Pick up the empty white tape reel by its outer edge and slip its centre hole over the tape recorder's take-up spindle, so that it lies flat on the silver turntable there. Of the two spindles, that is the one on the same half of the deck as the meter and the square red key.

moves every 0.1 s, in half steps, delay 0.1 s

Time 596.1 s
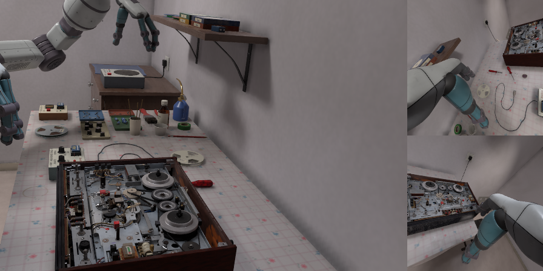C520 R404565417500600500590500457119t521486652i530630654m506630655e328522326 L442542582500600499410500543119t521514652i530370654m506370654e348567632

hold
Lt500502500i500497499m500499500
L500500500t500510496i500488494m500493496
Lt499519490i500478486m500483489
Lt501524485i500474480m500479486
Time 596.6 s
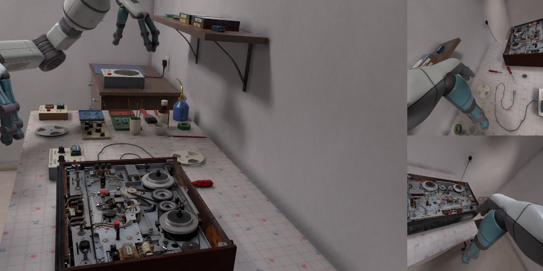C520 R404565417500600500590500457119t521486652i530630654m506630655e328522326 L442542582500600499410500543119t521519650i530365652m506366653e348567632

Lt501521484m500479484
Lt501514488i500490490m500489490
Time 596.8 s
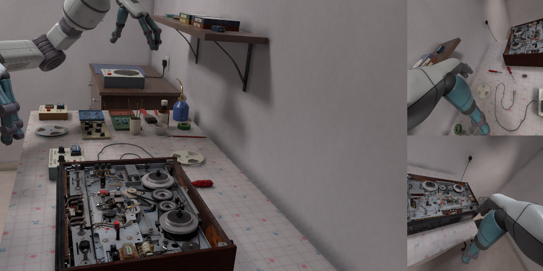C520 R404565417500600500590500457119t521486652i530630654m506630655e328522326 L442542582500600499410500543119t521531643i530352643m506355645e348567632

Lt499507492i500495494m500491491
Lt496503496i500498497
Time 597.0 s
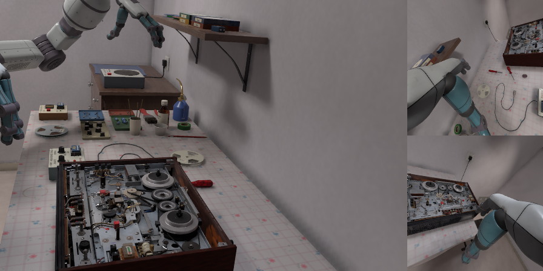C520 R404565417500600500590500457119t521486652i530630654m506630655e328522326 L442542582500600499410500543119t522542634i530342633m506345637e348567632

Lt499500498i500501500m500499499
R496500493 L506508499500494500500t501495502i500507506m500506505
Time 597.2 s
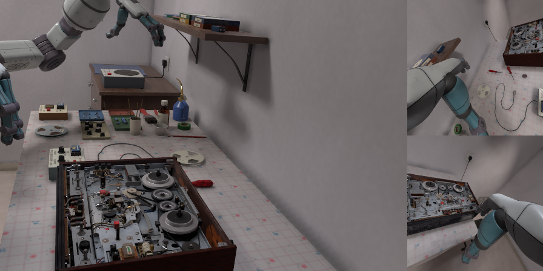C520 R404565417500600500590500457119t521486652i530630654m506630655e328522326 L442542582500600499410500543119t521544631i530341631m506341633e348567632

R491500482 L514520499500486500500t502493507i500510509m500510509
R483500463 L528542497500478500500t501490510i500512511m500511511
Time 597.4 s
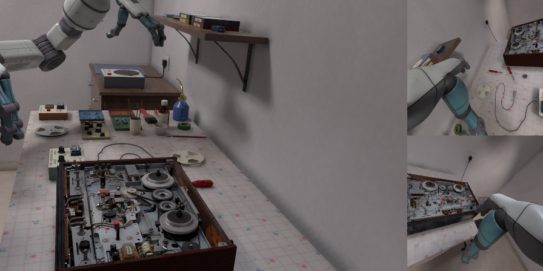C520 R404565416500600500590500457119t521486652i530630654m506630655e327522325 L442543582500600499409501542119t521543631i530343633m506343634e348567632

R474500445 L542562496501474498500t500489510i500511510m500511510
R469500433 L554580495501470498500t500488508i500505504m500505504
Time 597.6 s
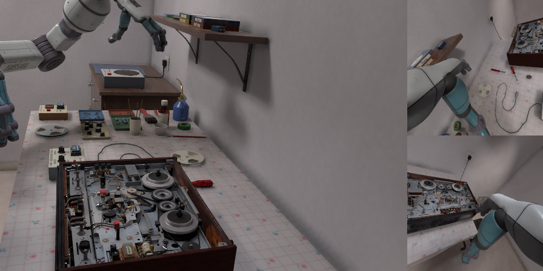C520 R403565413500600500590500457119t521486652i530630654m506630655e324523323 L445547582500600499406500535119t522538637i530350639m506349641e347567633

R467500432 L562590493501468498500i500505503m500505503
R474500443e437514468 L568594494501466498500t500498502i500504501m500502500e496494501
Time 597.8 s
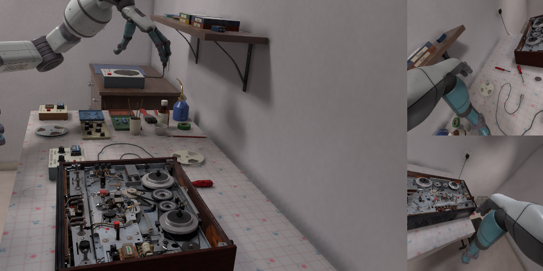C520 R399565406500600500590500457119t521486652i530630654m506630655e317526319 L450555582500600499403500524119t521531642i530355645m506355646e346568633

R482500459e454506480 L570596493501464498500t500497501i500510504m500506502e506488501
R490500478 L568598494501464498500t500507496i500501501m500501501e512488497
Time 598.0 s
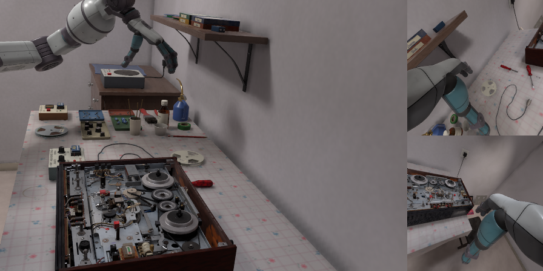C520 R396564399500600500590500457119t521486652i530630654m506630655e308528314 L459567581500600500400500509119t522527645i530358645m506357646e346567633

L568598494501464496500t500502497
L570596493501462496500t500499500
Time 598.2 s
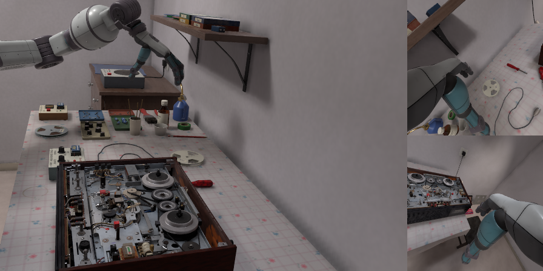C520 R395565397500600500590500457119t521486652i530630654m506630655e306528313 L466577580500600500400500496119t522529643i530361647m506359647e349565632

R500500500 L570596493501462496500t500490504i500504501m500503500
L568598494501462498500t500478508i500513505m500509502
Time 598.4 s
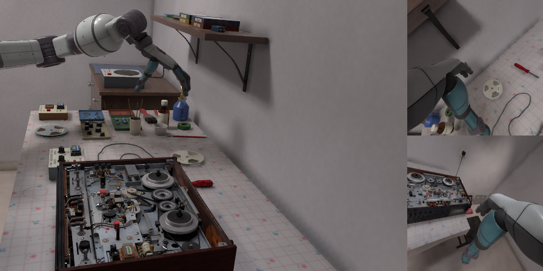C520 R395564397500600500590500457119t521486652i530630654m506630655e306528313 L474587579501600500402501482119t522527644i530359646m506358647e353564631

L566596492501464498500t500500501i500499500m500499500
L566598492503464497500t500498501i500500501m500500501
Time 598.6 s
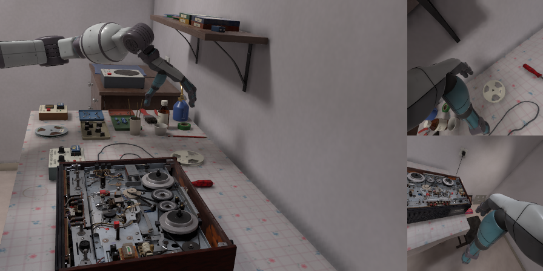C520 R395564397500600500590500457119t521486652i530630654m506630655e306528313 L481597579501600500405501469119t521516648i530366649m506363648e359563629

L564600493503466495500t500511496i500492497m500495499
L560596494501468496500
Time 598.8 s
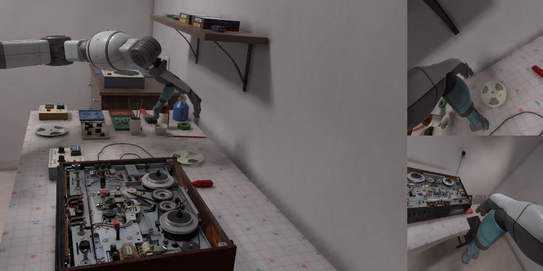C520 R395564397500600500590500457119t521486652i530630654m506630655e306528313 L488607578501600501410502457119t521520647i530362648m506360648e366561626

L554590495501470498500
L542572496501472498500
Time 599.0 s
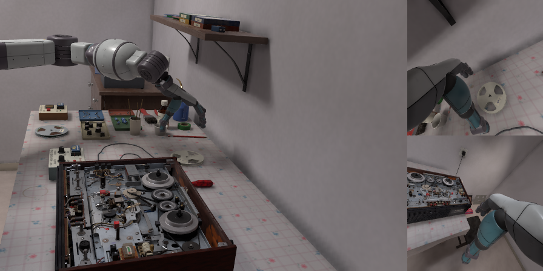C520 R395565397500600500590500457119t521486652i530630654m506630655e306528313 L492615577502600501414502449119t522523646i530360647m506359648e369561624

L530552495501474498500
L516528498501482498500
